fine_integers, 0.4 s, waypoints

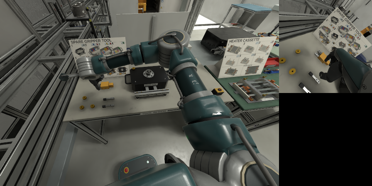R 575 110 996, 1 1 -100, 99 10 1, 25, tips 15 19 124, 15 75 126, 6 43 74, -10 40 66, -21 39 59. Base. Head -17 52. Camera 126 -23 1420, 59 -18 -79, -29 -96 0
57450,11025,99569,-21055,-23290,-202,2499,1504,1910,12445,1532,7498,12553,643,4319,7440,-1006,4021,6573,-2101,3935,5946,0,0,0,-2947,9083

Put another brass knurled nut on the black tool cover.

53182,18589,96692,-20979,-23352,-140,2444,1544,1939,12443,1526,7493,12550,567,4362,7399,-1012,4104,6484,-2143,3929,5885,56,-24,-1,-2944,9081
